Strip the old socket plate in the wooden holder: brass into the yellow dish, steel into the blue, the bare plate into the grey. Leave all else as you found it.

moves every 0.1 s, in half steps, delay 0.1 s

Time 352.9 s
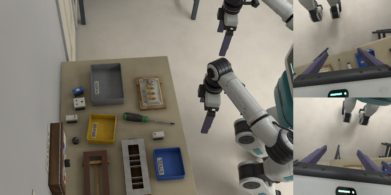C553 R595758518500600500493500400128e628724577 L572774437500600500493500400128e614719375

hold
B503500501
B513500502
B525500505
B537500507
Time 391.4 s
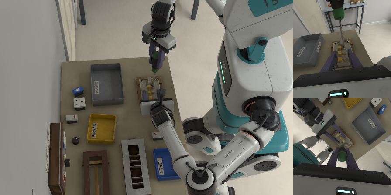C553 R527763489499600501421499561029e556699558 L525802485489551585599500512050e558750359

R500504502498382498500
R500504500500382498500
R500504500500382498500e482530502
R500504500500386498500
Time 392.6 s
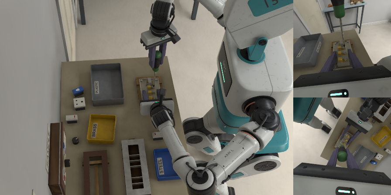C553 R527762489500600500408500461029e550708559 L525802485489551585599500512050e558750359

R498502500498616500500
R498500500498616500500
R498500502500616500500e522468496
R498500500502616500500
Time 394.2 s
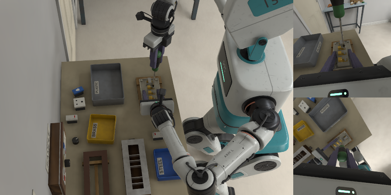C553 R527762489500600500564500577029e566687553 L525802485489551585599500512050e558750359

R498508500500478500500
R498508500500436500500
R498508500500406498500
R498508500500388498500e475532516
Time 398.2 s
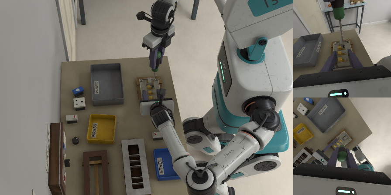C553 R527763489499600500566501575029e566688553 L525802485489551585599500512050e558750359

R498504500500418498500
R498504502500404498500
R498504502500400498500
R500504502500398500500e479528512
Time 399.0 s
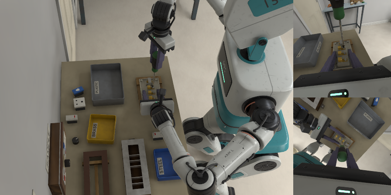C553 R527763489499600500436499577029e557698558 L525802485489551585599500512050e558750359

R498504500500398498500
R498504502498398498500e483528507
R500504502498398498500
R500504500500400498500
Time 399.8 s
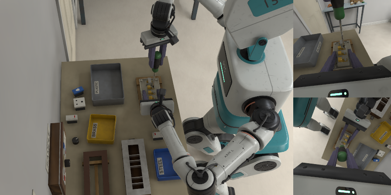C553 R527763489499600500410499457029e550708559 L525802485489551585599500512050e558750359

hold
hold
R498498500
R500494500500502498500
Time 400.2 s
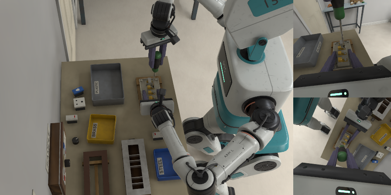C553 R527763489499600500410499455029e550709559 L525802485489551585599500512050e558750359

R501494494500516500500e504486494
R501496486500530500500
R500500476500534500500
R500504474500536500500
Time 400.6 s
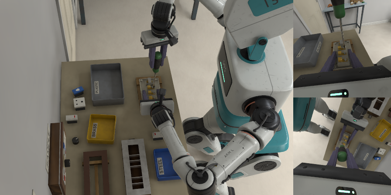C553 R528762487500600500405500470029e551706558 L525802485489551585599500512050e558750359

R500504478500536500500
R499504484498536500500
R499504490498536500500
R500502498500532500500
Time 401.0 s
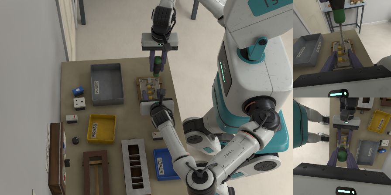C553 R528763482500600500400500497029e550704554 L525802485489551585599500512050e558750359

R500500500500520500500
hold
hold
hold
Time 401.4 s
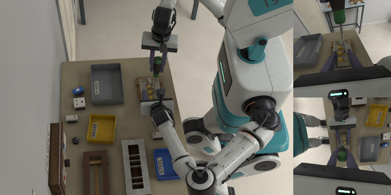C553 R528763482500600500400500510029e551703553 L525802485489551585599500512050e558750359

R496500500
R496504500
R498510500
hold
hold
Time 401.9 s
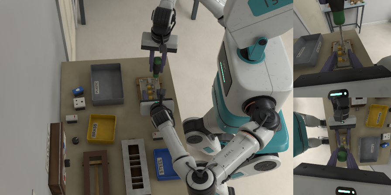C553 R528763482500600500400500509029e551704553 L525802485489551585599500512050e558750359

R500502502
R500498502e506494501
hold
hold
R498502500
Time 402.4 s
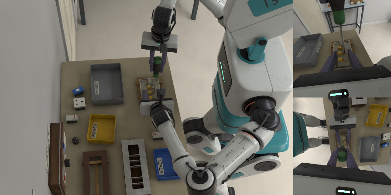C553 R528763482500600500400500509029e551703553 L525802485489551585599500512050e558750359

R498508500
hold
hold
R498502502500466500500
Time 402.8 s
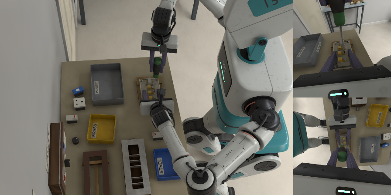C553 R528763482500600500400500509029e551703553 L525802485489551585599500512050e558750359

R498502500500428500500
R498502500500404500500
R498502500500388500500e486524501
R498502500500384500500
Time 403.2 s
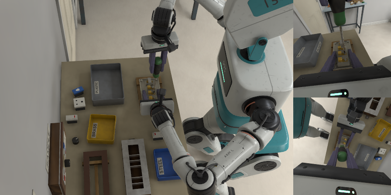C553 R528763482500600500407500464029e549707554 L525802485489551585599500512050e558750359

R500502500500388500500
R500502500500408498500
R498502500500434498500
R500498500500466498500
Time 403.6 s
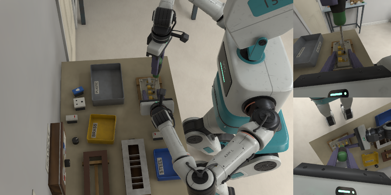C553 R528763482499600500463499407029e546713553 L525802485489551585599500512050e558750359

R500494500500498500500e504490498
R500492500500548500500e510478499
R498496502500594500500e514472499
R498500502500612498500
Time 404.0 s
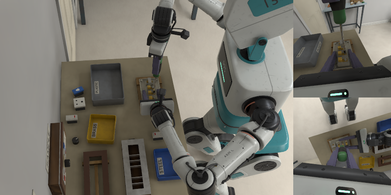C553 R528762482500600500462500408029e546712553 L525802485489551585599500512050e558750359

R498500500500616500500
R498500500500616500500
R500500500498616500500e520470500
R500500500498616500500
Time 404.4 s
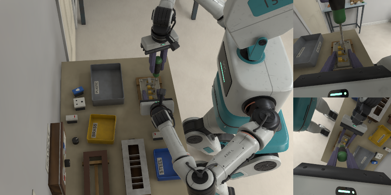C553 R528762482500600500404500471029e549706553 L525802485489551585599500512050e558750359

R498500502500616500500
R498500500500616500500e523466494
R498500500500616500500
R500500500500616500500
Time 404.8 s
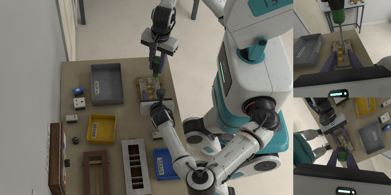C553 R528762482500600500417500556029e554699553 L525802485489551585599500512050e558750359

R500500500500616500500
R500500500500616500500e529464486
R498500500500608500500
R498500500500566500500
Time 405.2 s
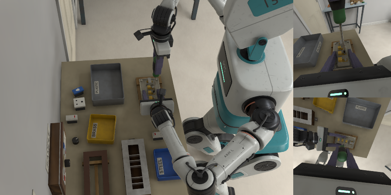C553 R528762482500600500493500600029e560692550 L525802485489551585599500512050e558750359

R498500500500522500500
hold
hold
R500506502500512500500
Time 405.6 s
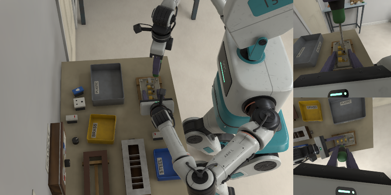C553 R528762482500600500522500597029e562690549 L525802485489551585599500512050e558750359

R500512500500516500500
R500508500500480500500
R500508500500436498500
R498508502500406498500e477528512
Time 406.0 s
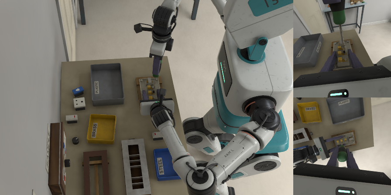C553 R528763482499600500521500598029e562690549 L525802485489551585599500512050e558750359

R498508502500390498500e475532512
R500508502500382498500e473534512
R500508502500380498500
R500508502500382498500
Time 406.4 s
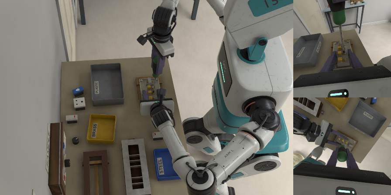C553 R528763482499600500446500584029e557696552 L525802485489551585599500512050e558750359

R500508502500382498500
R498508502502382498500e478532504
R498508502502380498500e480530500
R498508502502380498500e480532500
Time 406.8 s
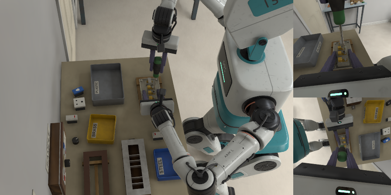C553 R528763482499600499401499510029e551703554 L525802485489551585599500512050e558750359

R500508502502382498500e480532500
R500508502502382498500e482530500
R498508502502386498500e484528499
R498508502502406498500
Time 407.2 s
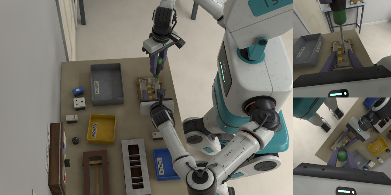C553 R528763482499600499430499428029e548709554 L525802485489551585599500512050e558750359

R498506502502432498500
R500502502500464500500
R500498502500496500500
R498496502502546498500
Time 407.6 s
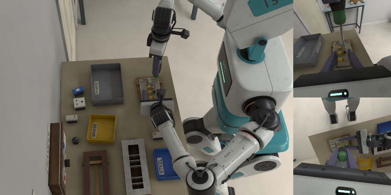C553 R528763482499600499475499403029e546713554 L525802485489551585599500512050e558750359

R498498500502592498500
R498500500500612500500e518470503
R498500502498616502500
R500500500498616500500
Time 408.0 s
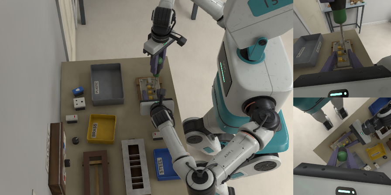C553 R528762482500600501426500433029e548708553 L525802485489551585599500512050e558750359

R500500500500616500500
R498500500500616500500e520468496
R498500500500616500500
R498500500498616500500
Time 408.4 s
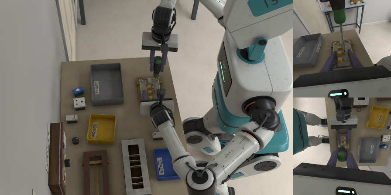C553 R528762482500600500401500516029e552702553 L525802485489551585599500512050e558750359

R498500500498616500500e525466494
R500500502500616500500
R500500500502616500500
R500500500500616500500
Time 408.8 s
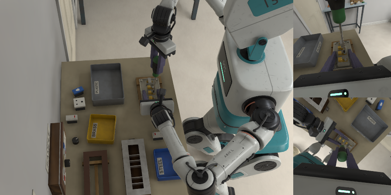C553 R528762482500600500451500587029e557695552 L525802485489551585599500512050e558750359

R498500500500608500500e527468486
R498500500500566500500
R498500500500522500500
hold
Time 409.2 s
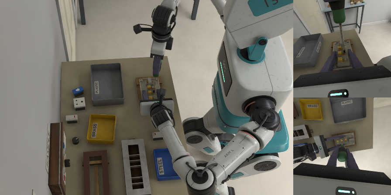C553 R528762482500600500522500598029e562689549 L525802485489551585599500512050e558750359

hold
R500506500500510500500
R500510500500512500500
R500508500500478500500
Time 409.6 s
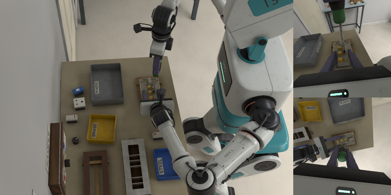C553 R528763482500600500527500596029e562689549 L525802485489551585599500512050e558750359

R498508500500436500500
R498508500500406498500
R498508500500388498500e473532512
R500508500500382498500e475532512
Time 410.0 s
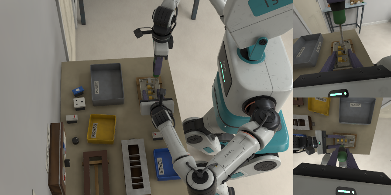C553 R528763482499600500486500599029e559693551 L525802485489551585599500512050e558750359

R500508502500382498500e475536512
R498508502500382498500e475538512
R498508502500382498500e475536510
R498508502500382498500e475534506
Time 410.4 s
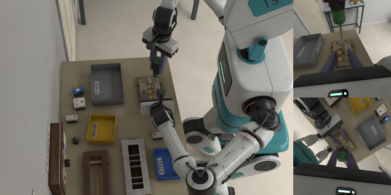C553 R528763482499600500414499551029e554699553 L525802485489551585599500512050e558750359

R500508502500380498500e478534504
R500506500500380498500e480534502
R500506500502382498500
R500506500502382498500
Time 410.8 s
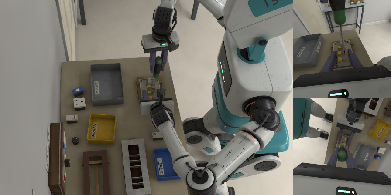C553 R528763482499600499406499465029e550706554 L525802485489551585599500512050e558750359

R498506502502386498500e482530498
R498506502500406498500
R498506502500432498500
R500502502502464498500
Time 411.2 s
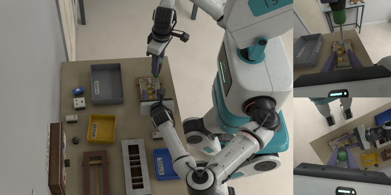C553 R528763482499600499462499408029e546712554 L525802485489551585599500512050e558750359

R500498502502496498500
R500496500500546498500e508482499
R498496500500592500500
R498498500500612500500
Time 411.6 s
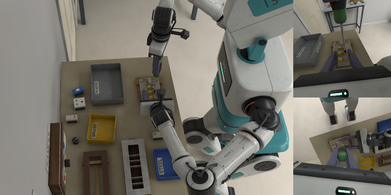C553 R528762482500600500461500408029e546711553 L525802485489551585599500512050e558750359

R498500500500616500500
R498500500500616500500e520470502
R498500500498616500500
R500500502500616500500
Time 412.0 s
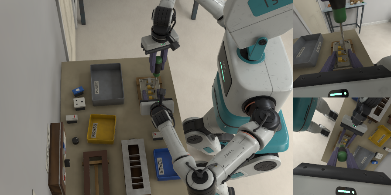C553 R528762482500600500404500471029e550705553 L525802485489551585599500512050e558750359

R500502502500616500500e522468498
R500500500500616500500
R500500500500616500500
R498500500500616500500e525466490
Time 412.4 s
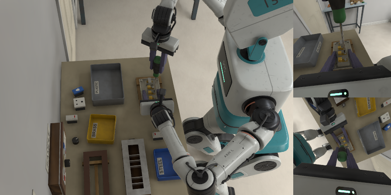C553 R528762482500600500418500557029e554699553 L525802485489551585599500512050e558750359

R498500500500616500500
R498500500500616500500
R498500500500608500500
R498500500500566500500
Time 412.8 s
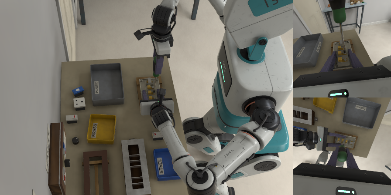C553 R528762482500600500493500600029e560692551 L525802485489551585599500512050e558750359

R500500500502522500500
hold
R498500500500500500500
R498502500498502500500
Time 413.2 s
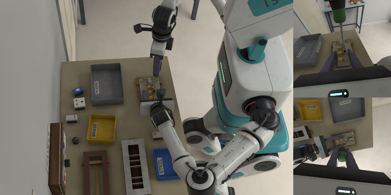C553 R528762482500600500523500597029e562690549 L525802485489551585599500512050e558750359

R498506500500512500500
R498510500500514500500
R498508500500480500500e498504500
R498508500500436500500e487516507
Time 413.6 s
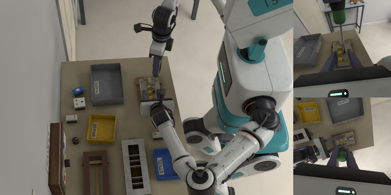C553 R528763482500600500529500596029e562689549 L525802485489551585599500512050e558750359

R498508500500406500500e477528514
R498508502500390498500e473534516
R498508502498382498500e473536516
R498508502498382498500e473536514
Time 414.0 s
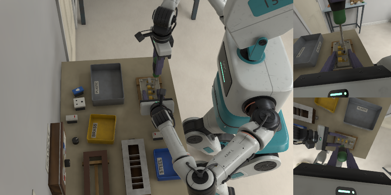C553 R528763482499600501466499594029e558694551 L525802485489551585599500512050e558750359

R498508500500382498500e473536512
R500508500500382498500e475536508
R500508500500382498500e477534508
R498508500500380498500e477534506
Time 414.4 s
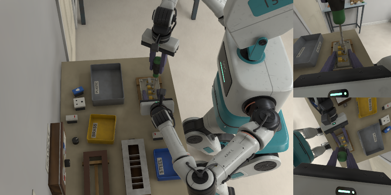C553 R528763482499600500405499532029e553701553 L525802485489551585599500512050e558750359

R498508502500380498500e480534504
R498508502500382498500e482534504
R498508500500382498500e482532502
R498508500500386498500
